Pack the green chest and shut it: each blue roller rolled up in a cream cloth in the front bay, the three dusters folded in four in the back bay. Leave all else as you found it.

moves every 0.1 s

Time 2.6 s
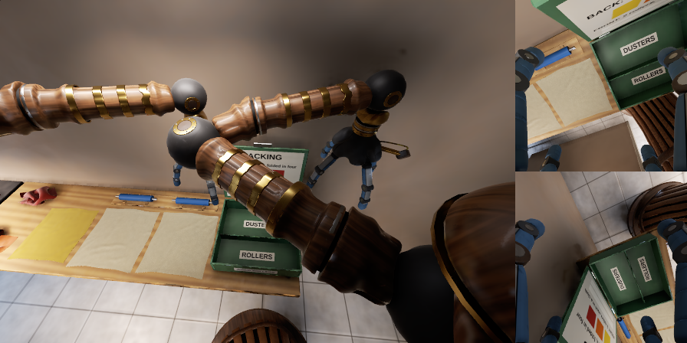C549 R568618351500600500404500472195t500390679i609500679m500609679r391500679e469565327 L461626360500600500596500528196t500610679i610500679m500390679r390500679e372543308 E483548

R501500499 L501499499
E509500
E532498
E565497
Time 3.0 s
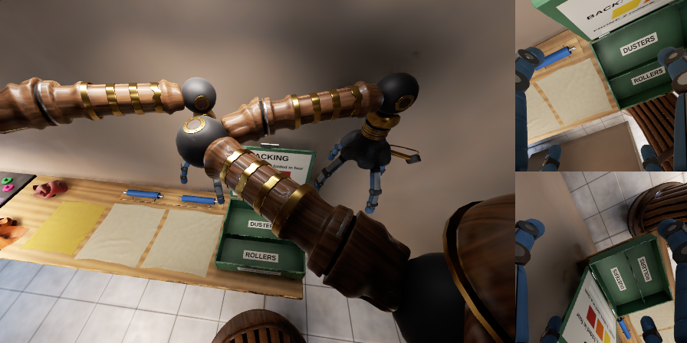C548 R577618346500600500402500479195t500390679i609500679m500609679r391500679e476565329 L471626362500600500598500521196t500610679i610500679m500390679r390500679e378543317 E487548

E598495
E623494
E637493
E637494
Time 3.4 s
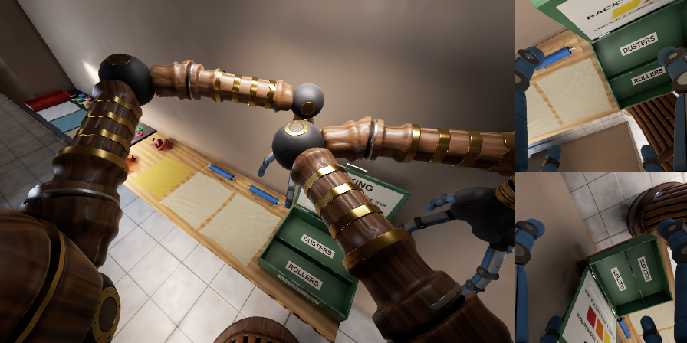C547 R625619291500600500405500530195t500390679i609500679m500609679r391500679e530565327 L542627359500600500595500469196t500610679i610500679m500390679r390500679e439544366 E517546

E624494
E597496
E562497
hold
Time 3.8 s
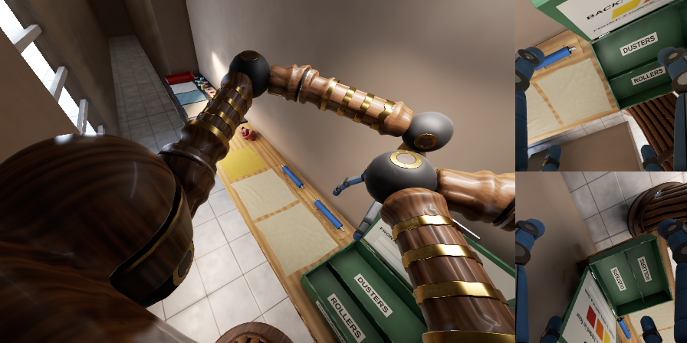C546 R640619237500600500424500565195t500390679i609500679m500609679r391500679e567566307 L590627332500600500575500434196t500610679i610500679m500390679r390500679e498544379 E541545

hold
hold
hold
hold
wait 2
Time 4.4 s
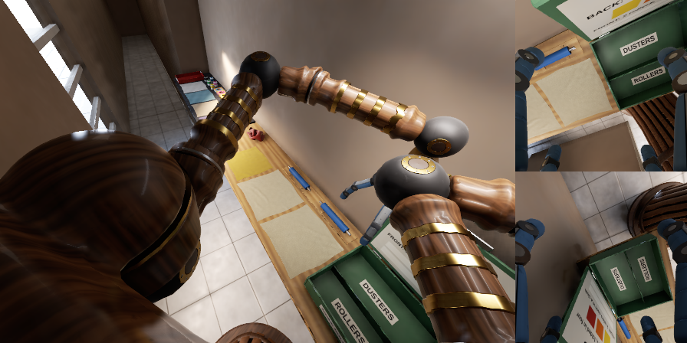C546 R641619233500600500426500567195t500390679i609500679m500609679r391500679e569566306 L593627330500600500574500433196t500610679i610500679m500390679r390500679e502544379 E542545

B500503498
B500510495
B500518491
R497498501 B500526487
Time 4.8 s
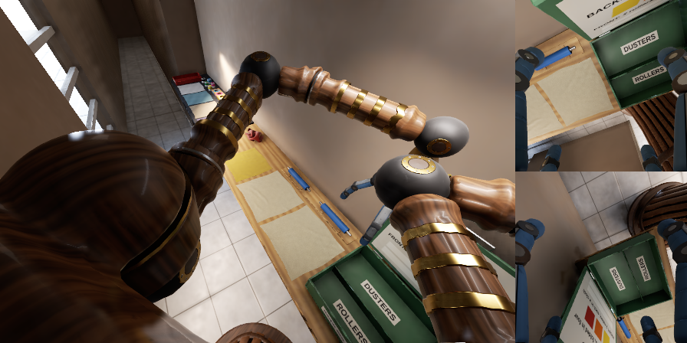C546 R640620234499600500426500567195t500390679i609500679m500609679r391500679e568566306 L592627330500600500574500433196t500610679i610500679m500390679r390500679e501544379 E542545

B501534484
B501541480
B501547477
B501552474
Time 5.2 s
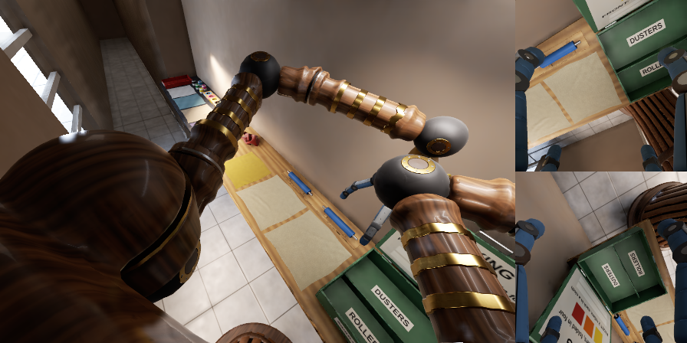C546 R640619234500600500426500567195t500390679i609500679m500609679r391500679e570566305 L593627330500600500574500433196t500610679i610500679m500390679r390500679e502544378 E542545

B502556472
B502559470
B502561469
B502562469
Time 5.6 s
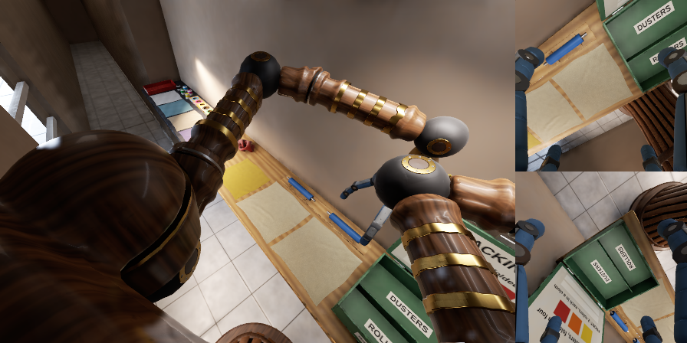C546 R641619233500600500426500567195t500390679i609500679m500609679r391500679e570566304 L593627330500600500574500433196t500610679i610500679m500390679r390500679e502544377 E542545

B502563469
B502562469
B502560469
B502557471
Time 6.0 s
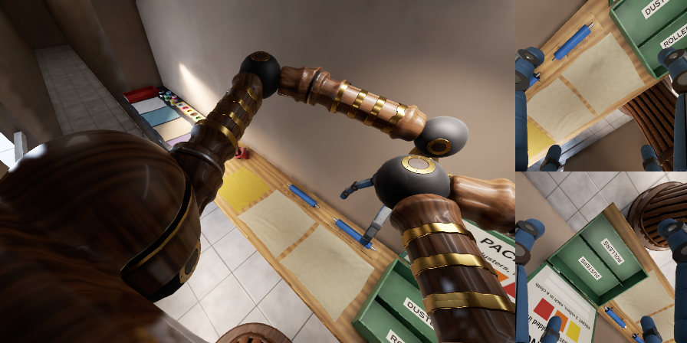C546 R641619233500600500426500567195t500390679i609500679m500609679r391500679e571566304 L593627330500600500574500433196t500610679i610500679m500390679r390500679e503544377 E542545

B502554474
B501548476
B501542478
B501536482
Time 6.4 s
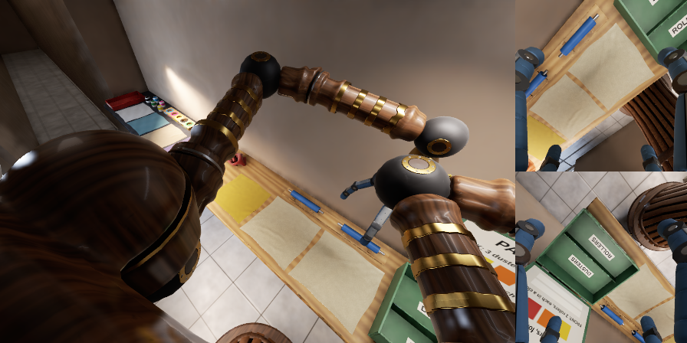C546 R641619233500600500426500567195t500390679i609500679m500609679r391500679e570566304 L593627329500600500574500433196t500610679i610500679m500390679r390500679e503544377 E542545

B500529486
B500521489
B500513493
hold
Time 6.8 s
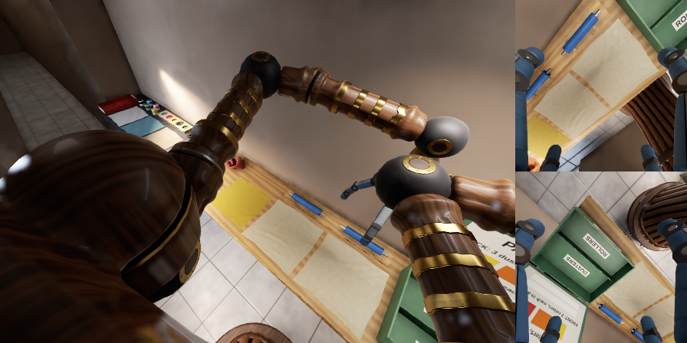C546 R641619233500600500426500567195t500390679i609500679m500609679r391500679e570566305 L593627329500600500574500433196t500610679i610500679m500390679r390500679e503544378 E542545

hold
hold
hold
hold
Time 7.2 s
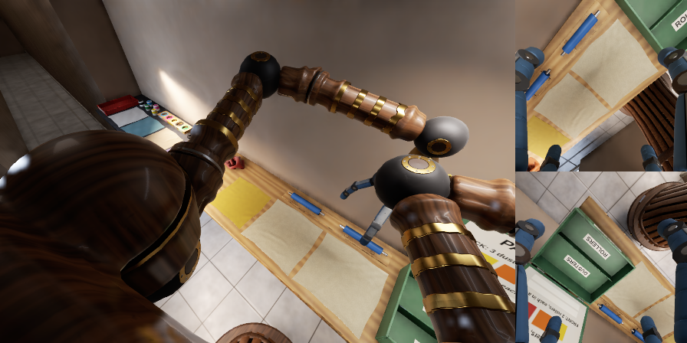C546 R640619233500600500426500567195t500390679i609500679m500609679r391500679e568566306 L593627330500600500574500433196t500610679i610500679m500390679r390500679e501544380 E542545

hold
E491502
E468508
E435517
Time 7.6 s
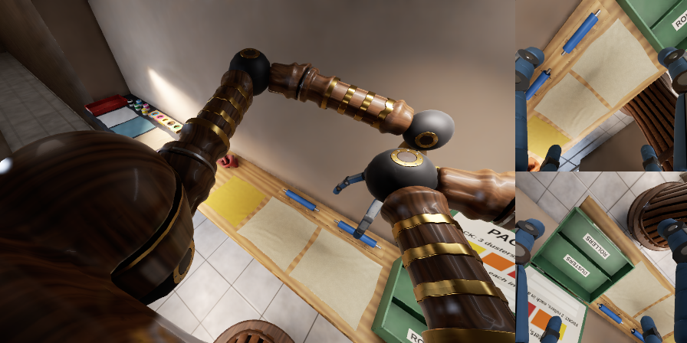C547 R640619244500600500421500562195t500390679i609500679m500609679r391500679e563565311 L585627336500600500579500438196t500610679i610500679m500390679r390500679e491544379 E538546

E404525
E385530
E382531
E398527
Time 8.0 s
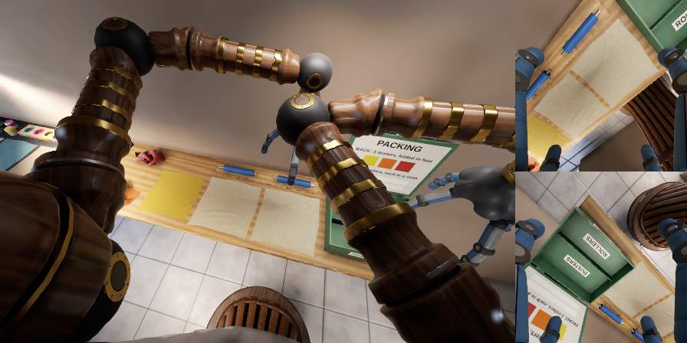C554 R617616308500600500402500519195t500390679i609500679m500609679r391500679e518563332 L526624365500600500598500481196t500610679i610500679m500390679r390500679e422541360 E511553

E429519
hold
hold
hold
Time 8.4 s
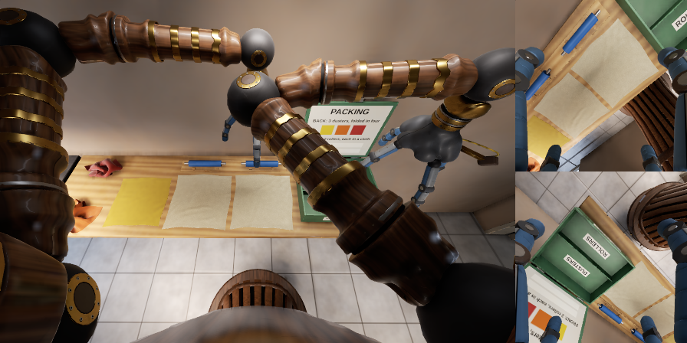C557 R601615329500600500400500500195t500390679i609500679m500609679r391500679e499562334 L501623368500600500600500499196t500610679i610500679m500390679r390500679e400540344 E500556

hold
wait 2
Lt500499500i499500500m500501500r501500500
L501503500501503500500t500497501i496500501m500504501r504500501
L501507501501505500500t500491503i487500504m500513504r513500504
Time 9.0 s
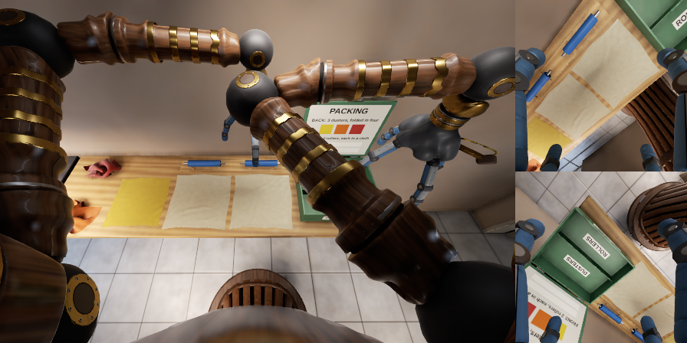C557 R600615329500600500400500500195t500390679i609500679m500609679r391500679e499562334 L500624369500600501600500497196t500608679i607500679m500393679r393500679e400540344 E500556

L501509501501506500500t500496500i496500500m500504500r504500500
L501510502501506500500t500496501i493500502m500507502r507500502
L501512503502506501500t500503498i504500498m500496498r496500498
L501513504502505501500t500499499i500500498m500500498r500500498
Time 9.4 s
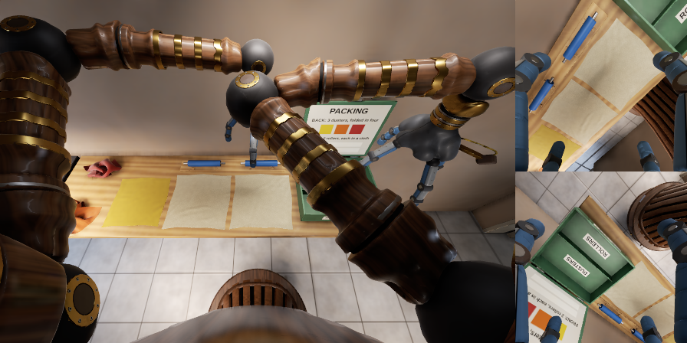C557 R600615329500600500400500500195t500390679i609500679m500609679r391500679e499562334 L501629370499600502599501488187t500604680i602500680m500398680r398500680e401543345 E500556

L501514504501505500500t500498499
L501515504501506500500t500495500i498500499m500502499r502500499
L501516504502506500500t500495500i496500500m500504500r504500500
L502517505502506500500i495500500m500505500r505500500
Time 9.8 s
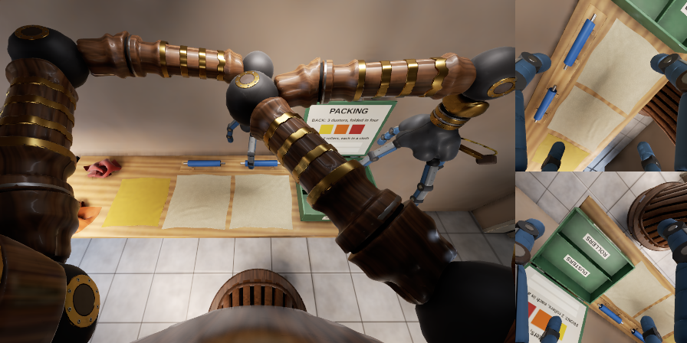C557 R600615329500600500400500500195t500390679i609500679m500609679r391500679e499562334 L501637373499600504598501479178t500599679i599500679m500401679r401500679e402547346 E500556

L502517505502506500500t500497500i495500500m500505500r505500500
L502518505502505500500t500496500i495500500m500505500r505500500
L502519506502505500500t500498500i495500500m500505500r505500500
L502518506501506500500t500496500i495500500m500505500r505500500
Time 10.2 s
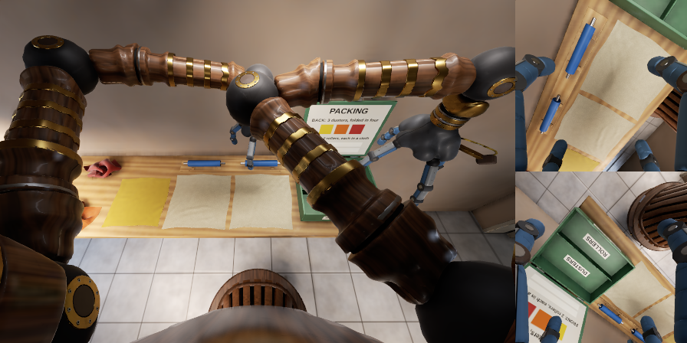C557 R600615329500600500400500500195t500390679i609500679m500609679r391500679e499562334 L502645376500600506596502471168t500595679i593500679m500407679r407500679e403551347 E500556

L501519506501506501500t500496500i495500500m500505500r505500500
L501519506502506501500t500495499i495500500m500505500r505500500
L502518506502506500500t500495500i495500500m500505500r505500500
L502518506502506500500t500496500i495500500m500505500r505500500
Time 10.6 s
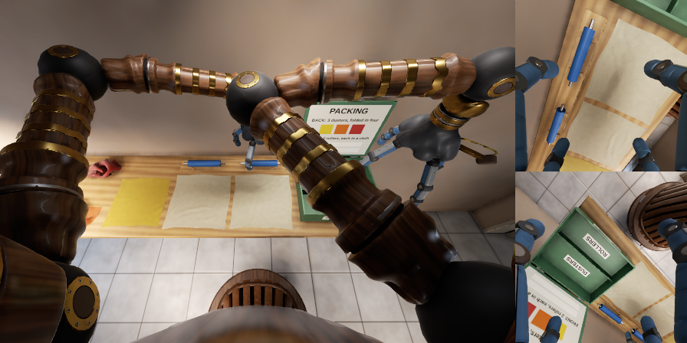C557 R600615329500600500400500500195t500390679i609500679m500609679r391500679e499562334 L502654379499600508592504462156t500589679i587500679m500413679r413500679e405556348 E500556

L501518506502506500500t500498500i495500500m500505500r505500500
L501518506501505500500t500496500i495500500m500505500r505500500
L502517506501505500500t500497500i495500500m500505500r505500500
L502517506502506500500t500495500i495500500m500505500r505500500
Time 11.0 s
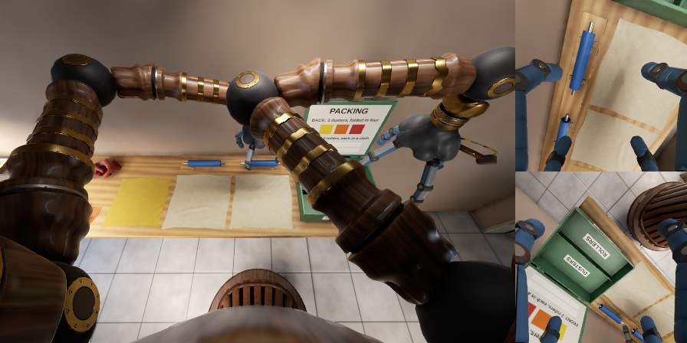C557 R600615329500600500400500500195t500390679i609500679m500609679r391500679e499562334 L503662382500600509589504454147t500585679i581500679m500419679r419500679e407561348 E500556

L501517507502505500500i495500500m500505500r505500500
L502516507502504500500t500495500i495500500m500505500r505500500
L502517507502504501500t500500499i497500500m500503500r503500500
L502518507501505501500t500493500i489500500m500511500r511500500
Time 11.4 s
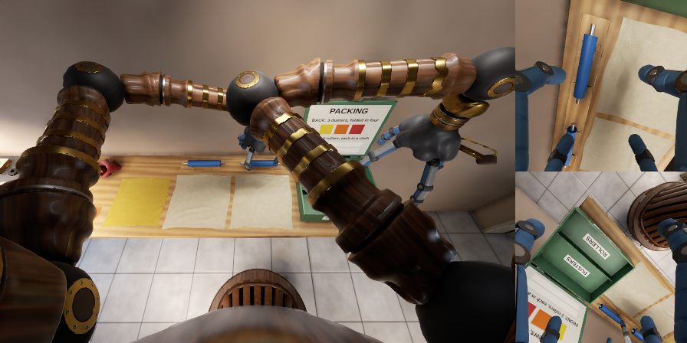C557 R600615329500600500400500500195t500390679i609500679m500609679r391500679e499562334 L504670386500599511585506448138t500581679i576500679m500424679r424500679e409565349 E500556

L502519508501504500500t500499500i498500500m500502500r502500500
L502519509502504500500t500494500i495500500m500505500r505500500
L502519509502504500500i497500500m500503500r502500500
L503518508501504500500t500493500i495500500m500505500r505500500
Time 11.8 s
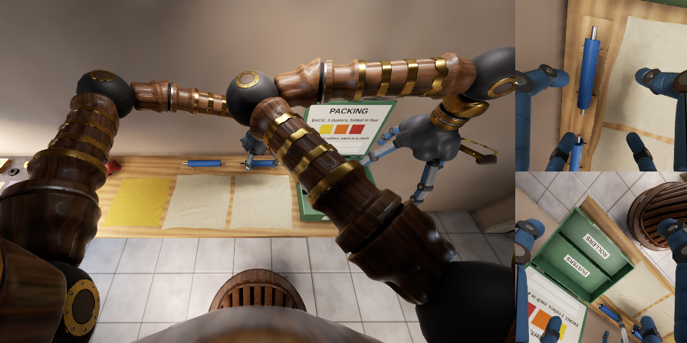C557 R600615329500600500400500500195t500390679i609500679m500609679r391500679e499562334 L505679390500599513582507443125t500575679i570500679m500430679r429500679e412570350 E500556

L502518509501504501500i495500500m500505500r505500500
L502518509502505501500t500495500i495500500m500505500r505500500
L502518508502505500500t500495500i496500500m500504500r504500500
L502516508502504500500t500495500i495500500m500505500r505500500
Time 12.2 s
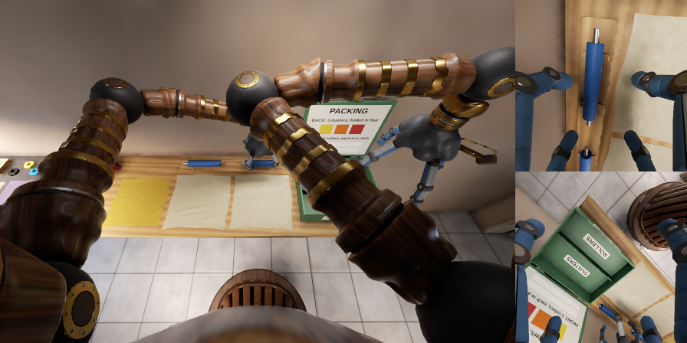C557 R600615329500600500400500500195t500390679i609500679m500609679r391500679e499562334 L505687395500599514577509437114t500568679i565500679m500435679r435500679e416574350 E500556

L502515508501504501500t500495500i496500500m500504500r505500500
L502514507501504501500t500495500i495500500m500505500r505500500
L502513506502504500500t500495500i496500500m500504500r505500500
L502511505502504500500t500495500i495500500m500505500r505500500
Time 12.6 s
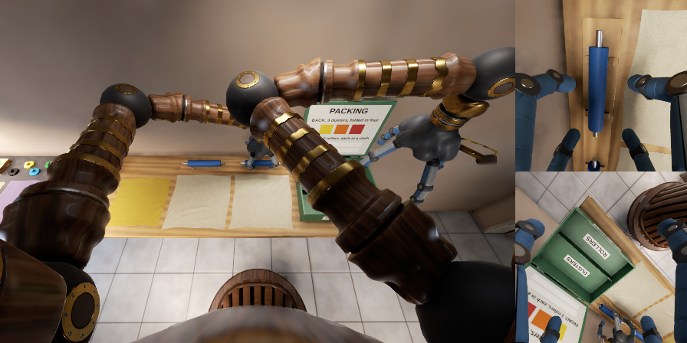C557 R600615329500600500400500500195t500390679i609500679m500609679r391500679e499562334 L506693398500599516573511433102t500562679i560500679m500440679r440500679e419578350 E500556

L501508504501504500500t500495500i495500500m500505500r505500500
L501506503501504501500t500495500r503500500
L500503501t500495499i493500498m500507498r507500498
L500501499501501500500t500489498i484500496m500516496r517500496
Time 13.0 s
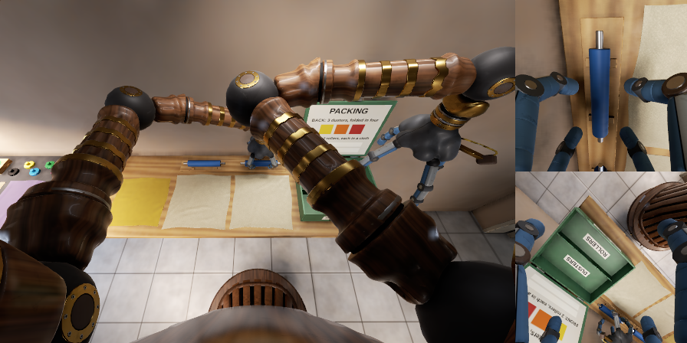C557 R600615329500600500400500500195t500390679i609500679m500609679r391500679e499562334 L507696400500599517570512430089t500555678i553500678m500447678r447500678e421580350 E500556

Lt500499500i501500500m500499500r499500500
Lt500502501
hold
Lr496500501
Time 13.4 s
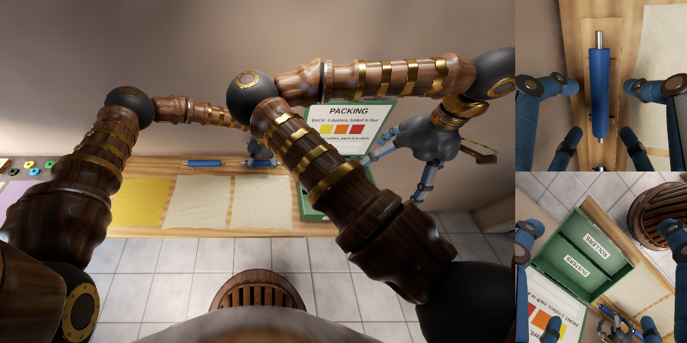C557 R600615329500600500400500500195t500390679i609500679m500609679r391500679e499562334 L507696400500598517570512430091t500555679i555500678m500445678r445500679e421580350 E500556

L500498499
L501498498
hold
hold
hold
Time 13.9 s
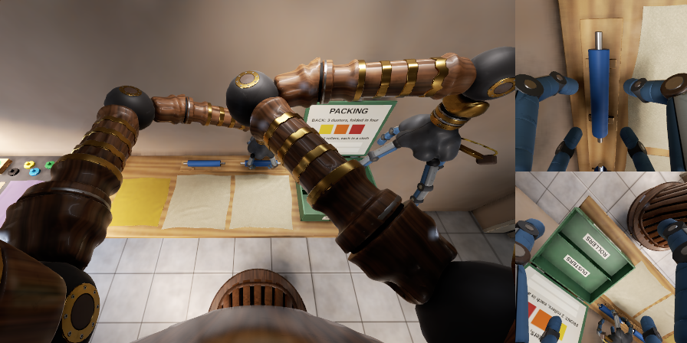C557 R600615329500600500400500500195t500390679i609500679m500609679r391500679e499562334 L507696400500598517570512430092t500555679i556500679m500444679r444500679e421580350 E500556

L500504500t500498500i498500500m500502500r502500500
L499510502t500494499i492500499m500508499r509500498
L499514503t500497500i496500500m500504500r504500500
L500515503t500496499i494500499m500506499r506500499
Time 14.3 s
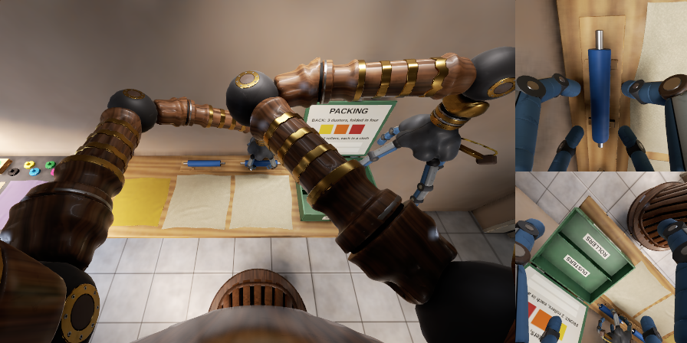C557 R600615329500600500400500500195t500390679i609500679m500609679r391500679e499562334 L507700401500598517570512430083t500551678i551500678m500449678r450500678e422582350 E500556

L500515502t500499501i500500501m500500501r500500501
L500513501t500498500i497500500m500503500r503500500
L500509501t500493499i490500498m500510498r510500498
L500507501t500496500i496500500m500504500r504500500
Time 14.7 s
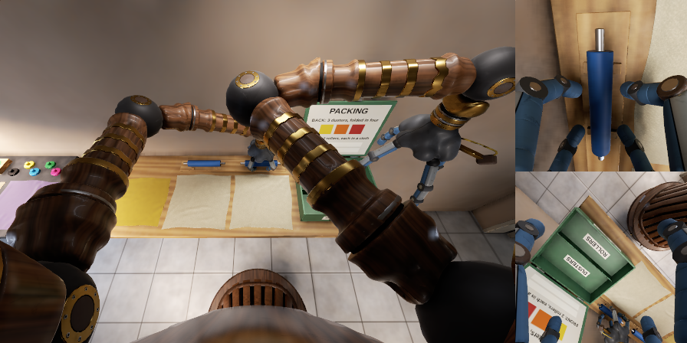C557 R600615329500600500400500500195t500390679i609500679m500609679r391500679e499562334 L507706402500599517570512430076t500548678i547500678m500453678r453500678e424586349 E500556

L500505500t500499500i499500500m500501500r501500500
L500504499t500496499i495500499m500505499r505500499
Lt500499500i500500501m500500501r500500501
Lt500496499i495500499m500505499r505500499
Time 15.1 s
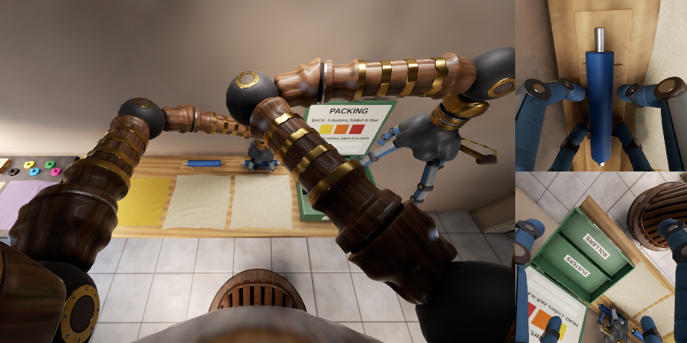C557 R600615329500600500400500500195t500390679i609500679m500609679r391500679e499562334 L507708402500598517570512430067t500544678i542500677m500458677r458500677e425588349 E500556

Lt500501501i501500501m500499501r499500501
Lt500500501i499500500m500501500r501500500
Lt500495499i492500498m500508498r508500498
Lt500499500i500500501m500500501r500500501
Lt500495498i494500498m500506498r506500498
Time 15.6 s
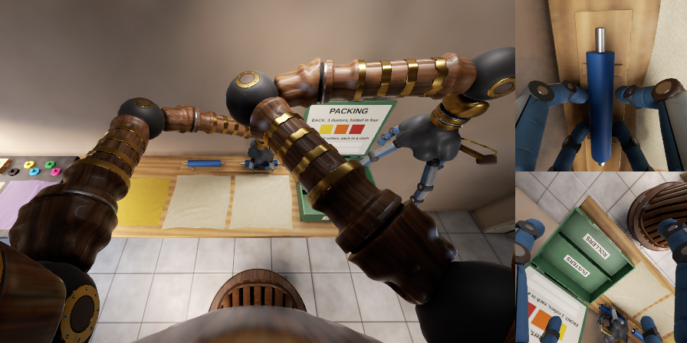C557 R600615329500600500400500500195t500390679i609500679m500609679r391500679e499562334 L507708402500598517570512430061t500541678i539500678m500461678r461500678e425587349 E500556

Lt500492497i489500496m500511496r511500496
Lt500486495i481500492m500519492r519500492
Lr517500493
Lt500491497i485501495m499515495r516499494
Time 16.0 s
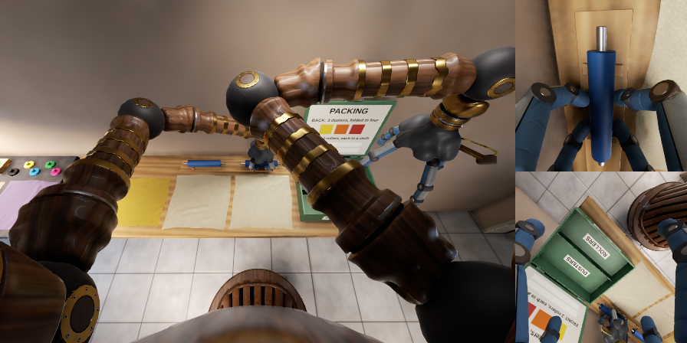C557 R600615329500600500400500500195t500390679i609500679m500609679r391500679e499562334 L507708402500598517570512430048t500535676i533499675m501467675r467501676e425587349 E500556

Lr515498494
Lt500491497
Li486502494m498514494
hold
Lr515497493
hold
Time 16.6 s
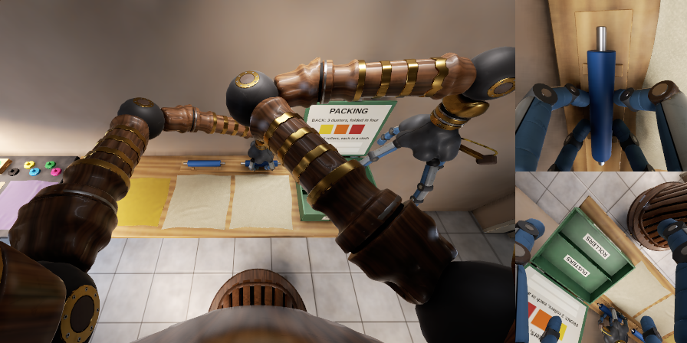C557 R600615329500600500400500500195t500390679i609500679m500609679r391500679e499562334 L507708402500598517570512430048t500535677i533499676m501468676r467502676e424587349 E500556

Li486503493m497514493
hold
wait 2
Lt500491496r515496494
hold
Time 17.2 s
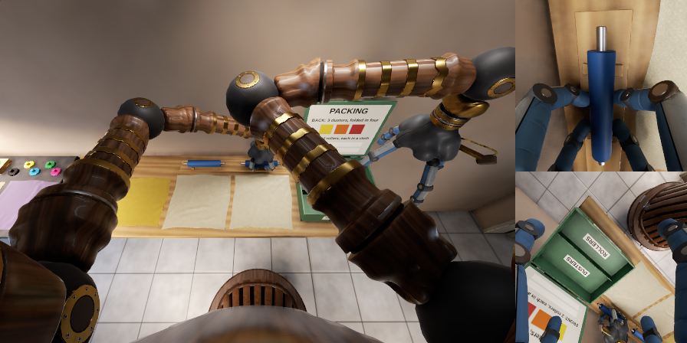C557 R600615329500600500400500500195t500390679i609500679m500609679r391500679e499562334 L507708402500598517570512430048t500535677i532499676m501468676r467502676e424587349 E500556

hold
L500494499
L500488498i486504494r515495493
L500482496
